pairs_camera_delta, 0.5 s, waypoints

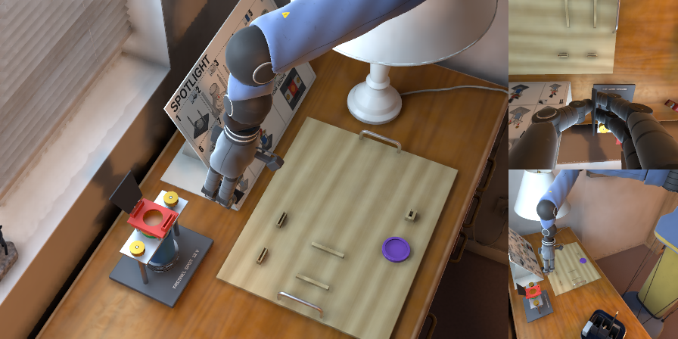R -51 37 1526, -16 56 81, -48 67 -56, 0, tips 0 -11 176, 15 9 177, -15 9 178. Base. Camera 2222, -1 -58 -81

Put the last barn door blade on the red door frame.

position x=-55 y=+5 z=-51 rotation rx=+11.7 ry=-33.6 rz=-38.6 thumb thumb_x=+0 thumb_y=+8 thumb_z=-3 index index_x=+0 index_y=-6 index_z=-2 middle middle_x=+0 middle_y=-6 middle_z=-2 | base forward=+0 left=+0 turn_left=+0.0
